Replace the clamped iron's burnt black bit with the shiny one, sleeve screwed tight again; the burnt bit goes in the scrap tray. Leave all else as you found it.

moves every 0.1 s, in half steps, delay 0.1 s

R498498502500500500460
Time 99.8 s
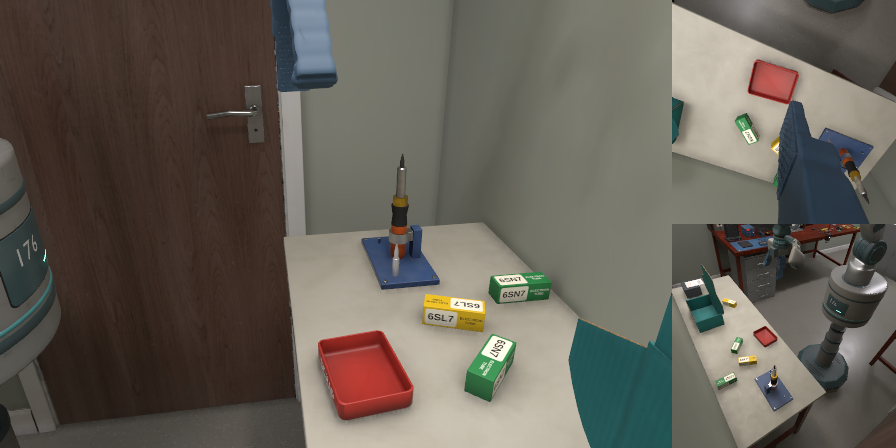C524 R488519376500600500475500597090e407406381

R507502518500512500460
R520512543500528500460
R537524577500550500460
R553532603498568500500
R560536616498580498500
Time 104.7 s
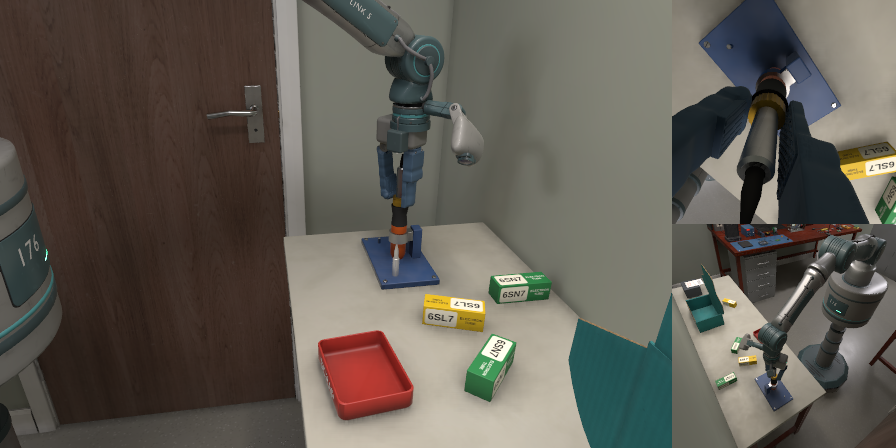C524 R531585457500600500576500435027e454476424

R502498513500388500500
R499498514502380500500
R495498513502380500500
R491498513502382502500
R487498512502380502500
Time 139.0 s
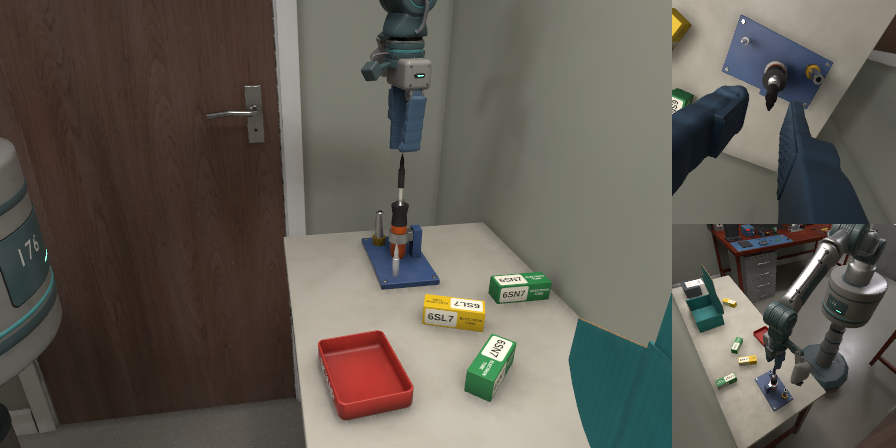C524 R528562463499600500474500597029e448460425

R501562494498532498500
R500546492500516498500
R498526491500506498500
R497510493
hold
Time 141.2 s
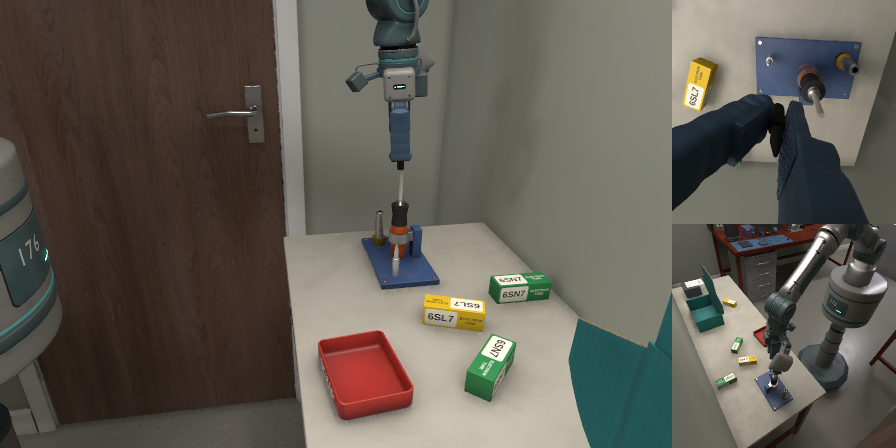C524 R526563447508600499514500599011e445449417

R474546366492552478500
R472548366490552480500
R472548366488552481500
R470548365485552483500
R470548365483552484500
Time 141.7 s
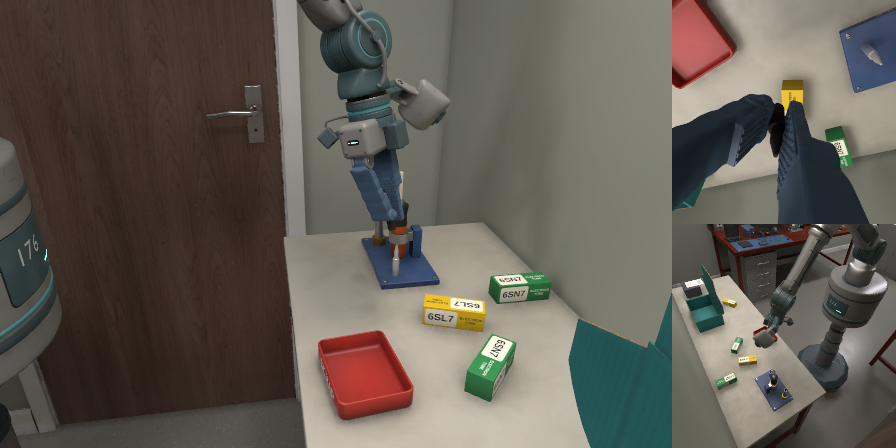C524 R520576412523596485557499582011e445442406

R470548365480552486500
R473546370480550486500
R479536394482540488500
R483524423485530493500
R490510459491516496500
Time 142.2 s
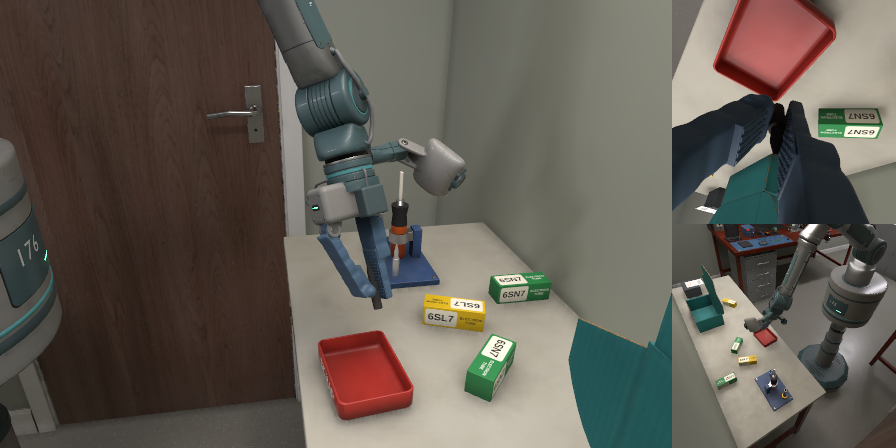C524 R513588380523590462586499550011e450448397

R497502485
hold
hold
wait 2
R498498502
R497498504
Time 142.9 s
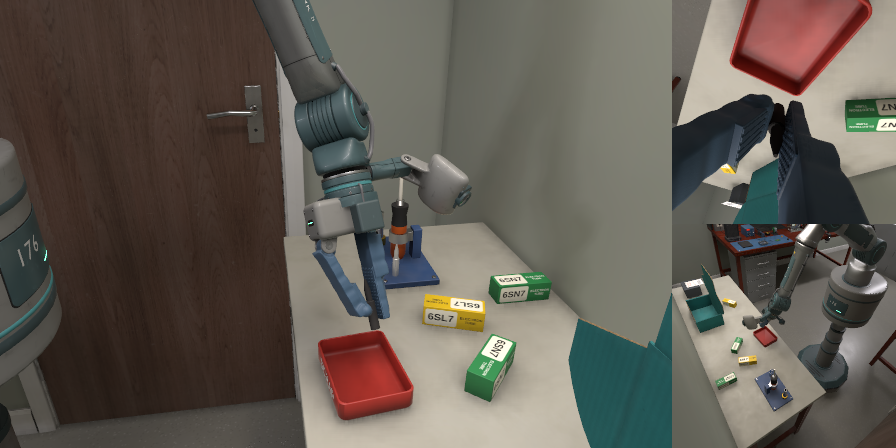C524 R512590375521588457590500544011e452450396

hold
hold
hold
R498520500
R498544498
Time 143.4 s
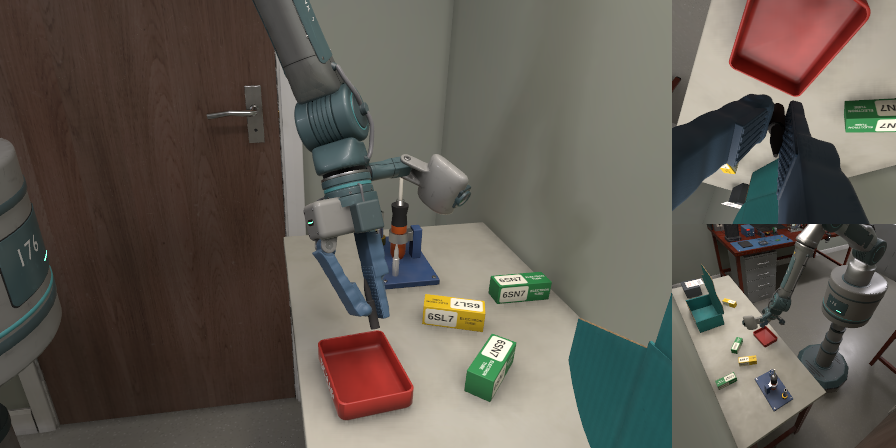C524 R512590375521588457590500544011e452450396

R498564498
R500568498
R498564498
R498552500
R498540500
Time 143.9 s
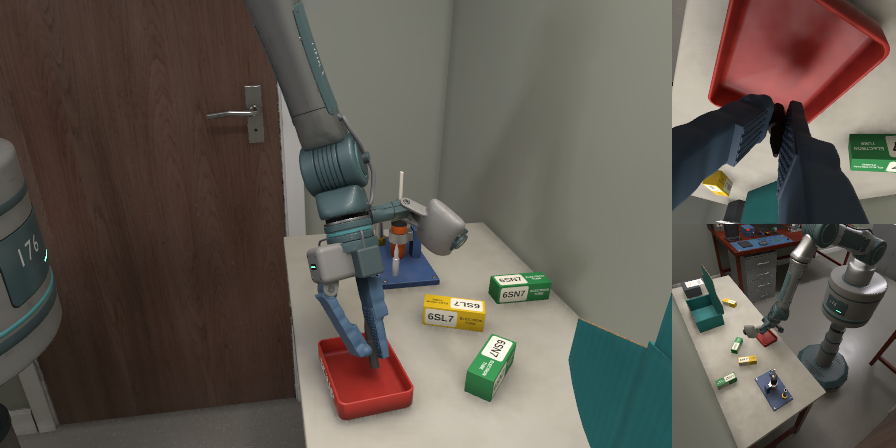C524 R512607374521588457590500544011e457463397

R498532502500500500500
R498518500
hold
hold
hold
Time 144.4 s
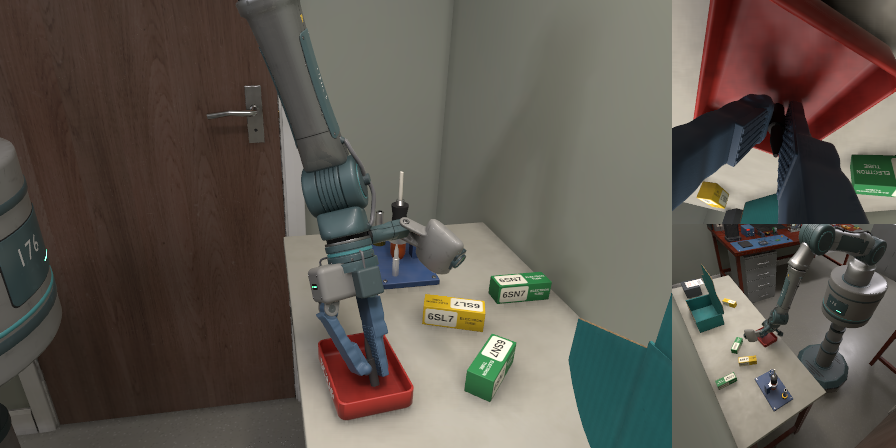C524 R512613374521588457590500544011e459470397

hold
R498496502500500500515
hold
hold
hold
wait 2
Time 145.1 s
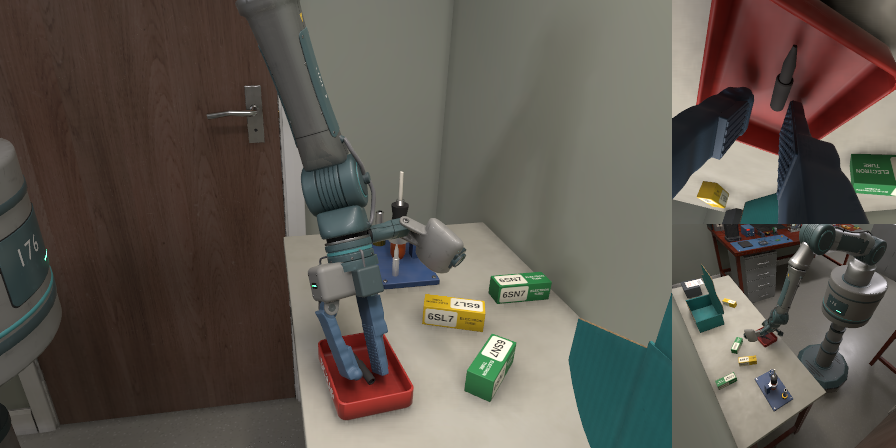C524 R512612374521588457590500544026e459469397

R498494500
R498472500
R500442502
R505412507
R509396514504496501500
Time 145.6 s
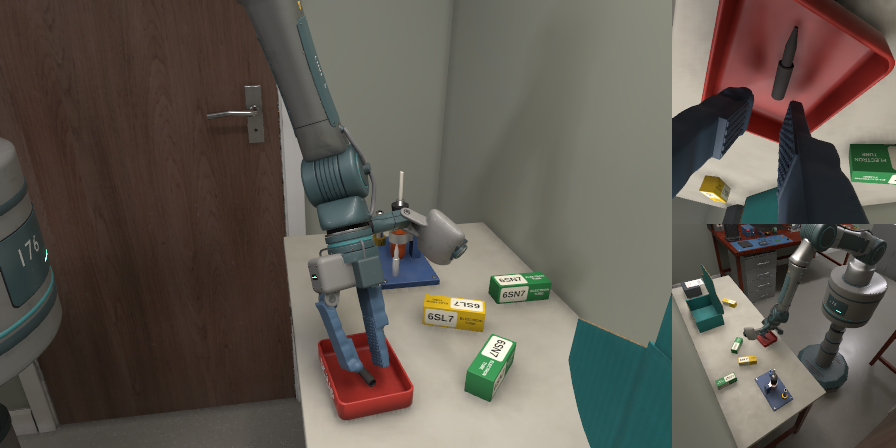C524 R512607375521588457590500544026e458465397

R520402533509486504500
R528418553514476509500
R534436584518460514500
R535446611519444516500
R527450628517434516500
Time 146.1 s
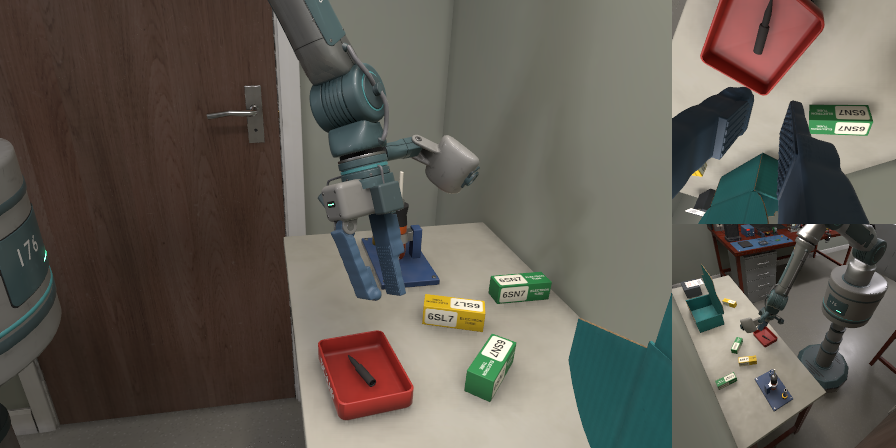C524 R518585386522592469581500559026e450447398

R522452633515430515500
R516456632511428517500
R511460629509426518500
R507466618506424520500
R503472607504424519500
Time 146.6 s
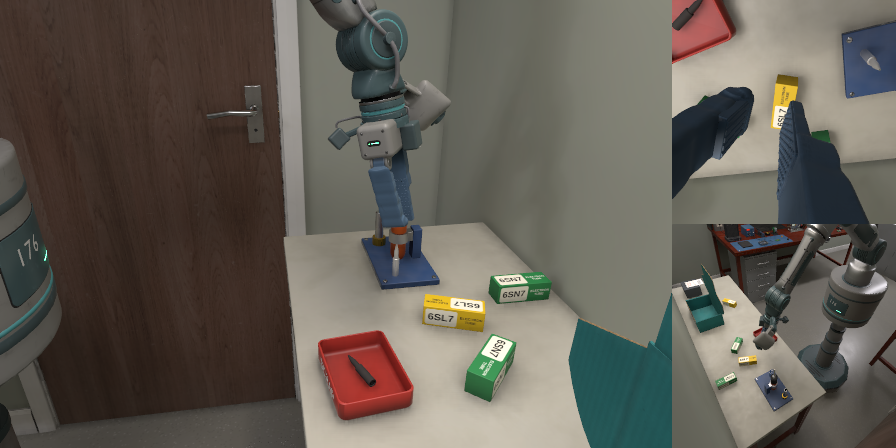C524 R524574419519598493532501595026e446444406

R500484592502424519500
R497500577500424518500
R494532560498432518500
R493562544497444514500
R495590525498466508500
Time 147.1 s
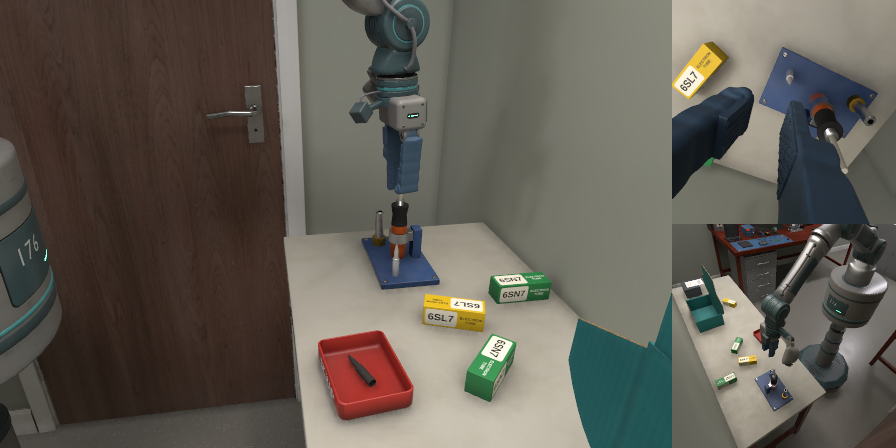C524 R525572442504600501467500594026e449453415

R498600510499484504500
R496590501
R496566499
R496532497
R498510498
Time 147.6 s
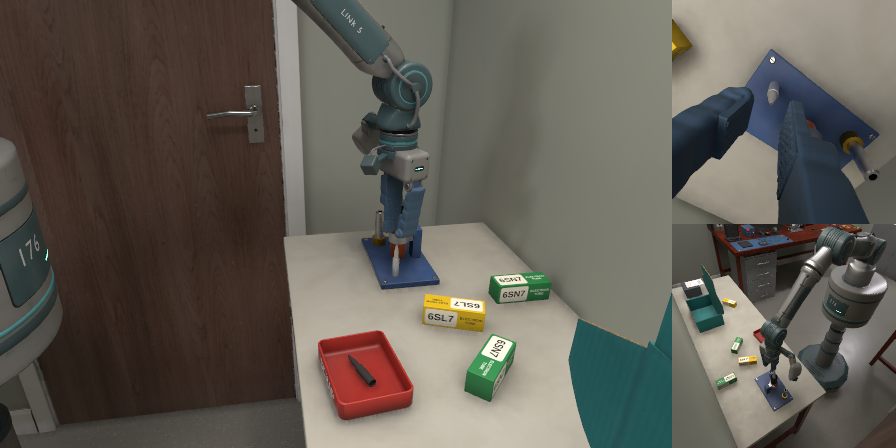C524 R525595446499600500452500588026e454471419

hold
hold
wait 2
R496496497
hold
hold
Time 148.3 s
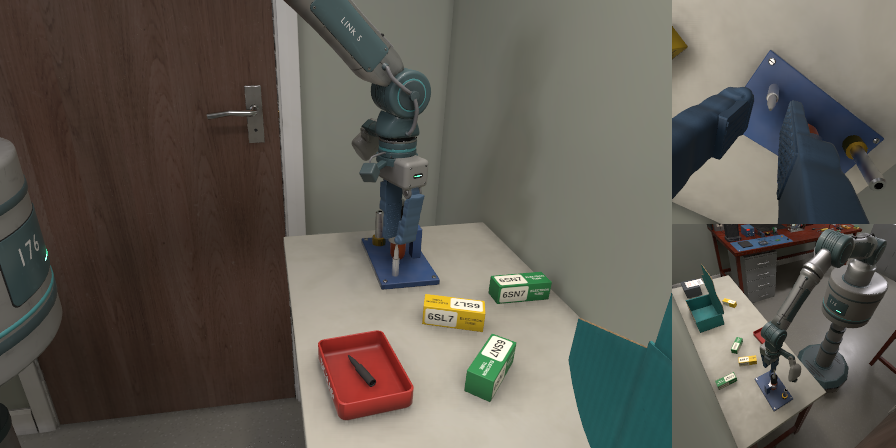C524 R525596445500600500452500588026e455472419

R498496498
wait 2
R498520500
R498544500
R498560498
R501556496
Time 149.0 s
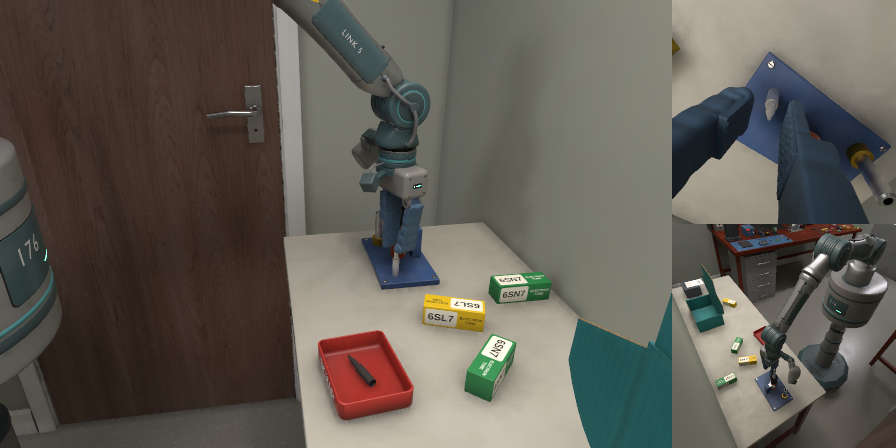C524 R525602445499600500452500588026e456476419

R502546492
R502532492500500498500
R501514494
hold
hold
